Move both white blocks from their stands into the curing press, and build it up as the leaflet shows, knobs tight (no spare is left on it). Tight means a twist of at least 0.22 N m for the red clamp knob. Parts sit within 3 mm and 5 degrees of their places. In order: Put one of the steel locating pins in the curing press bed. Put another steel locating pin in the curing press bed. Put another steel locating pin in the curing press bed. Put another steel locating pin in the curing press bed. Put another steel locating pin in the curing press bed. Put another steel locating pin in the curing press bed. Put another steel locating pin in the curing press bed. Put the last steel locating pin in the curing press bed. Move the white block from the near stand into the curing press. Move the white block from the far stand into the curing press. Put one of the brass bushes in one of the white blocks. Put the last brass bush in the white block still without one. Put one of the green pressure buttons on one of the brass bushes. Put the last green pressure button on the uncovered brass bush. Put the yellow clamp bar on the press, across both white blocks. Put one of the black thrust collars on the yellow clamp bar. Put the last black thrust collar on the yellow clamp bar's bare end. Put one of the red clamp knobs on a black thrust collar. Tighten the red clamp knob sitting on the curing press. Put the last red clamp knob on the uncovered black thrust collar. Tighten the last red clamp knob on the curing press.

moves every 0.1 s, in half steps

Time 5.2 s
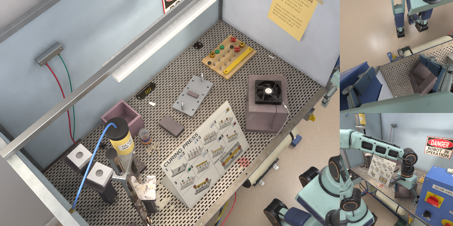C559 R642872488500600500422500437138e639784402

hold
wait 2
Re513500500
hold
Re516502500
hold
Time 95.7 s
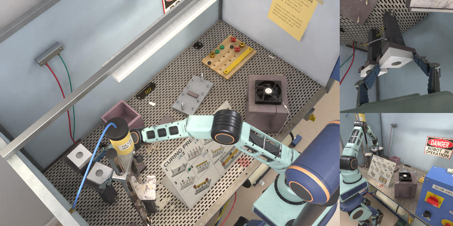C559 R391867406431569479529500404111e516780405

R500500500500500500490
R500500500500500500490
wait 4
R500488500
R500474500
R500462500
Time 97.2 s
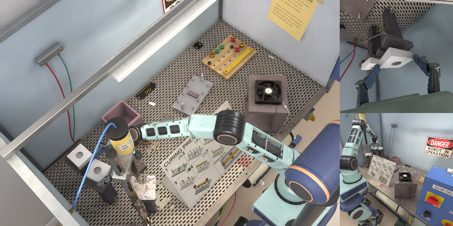C559 R391860406431569479529500404111e518777402

R522482528500502500500
R539482551e528478514
R553488568
R562496582
R566502587
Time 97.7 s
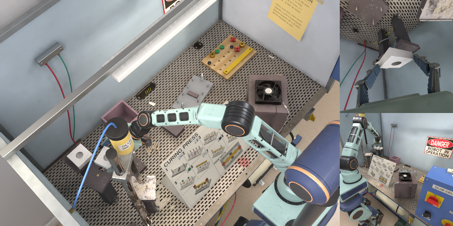C559 R402857421430569480527500404111e526771409

R569508587500502500500
R566512587
R566516587
R565518585e527498535
R566522587500502500500e524500535
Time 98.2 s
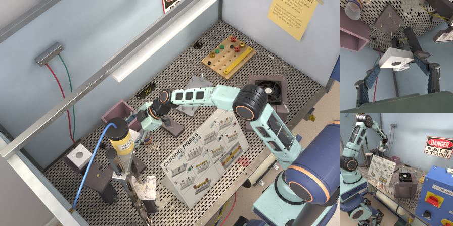C559 R421860445430569481526500404111e536768420

R563524587e522504537
R563526587500502500500
R562528585
R563530584500502500500
R565532585500502500500
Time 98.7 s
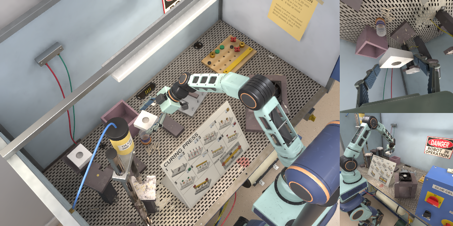C559 R437867466430569482525500403111e542771432

R562532585500502500500
R562534585501504499500
R560536584
R560536584e510532544
R562540585500502500500
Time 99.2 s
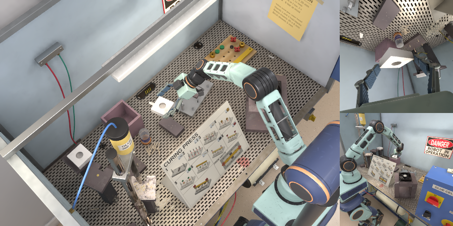C559 R454876489430569484523501403111e546778444

R560540581
R560540581501504499500
R559540582
R560542584
R559544580500502500500
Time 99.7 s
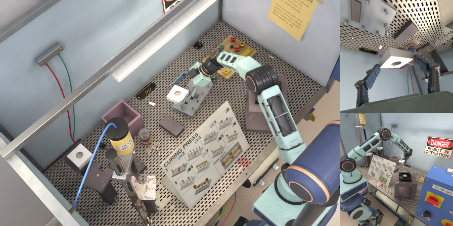C559 R472889514430570485522500402111e551791458

R549544567
R537544548
R520542526501502501500
R506534509e493524510
R499518499e490510501
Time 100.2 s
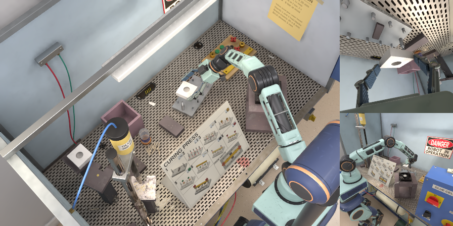C559 R481900525429569485521500402111e554804466

Re496500499
hold
hold
R500500500
hold
hold
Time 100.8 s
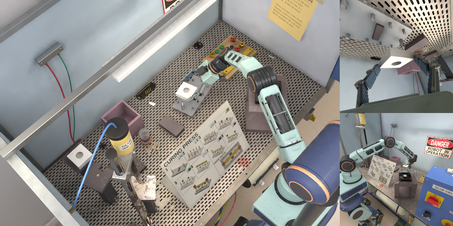C559 R481901525429569486520501402111e553804465

R501514501499500499500
R504532504
R503546503
R501548501499500501500
R500542500
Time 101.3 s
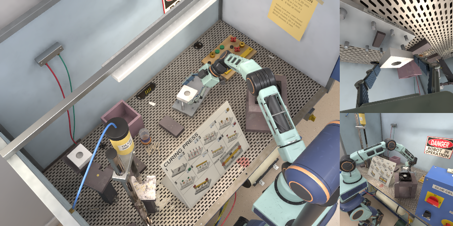C559 R481910525430569484521499402111e553811468

R500534500
R500526497
R500524497
R499522499
R500518500
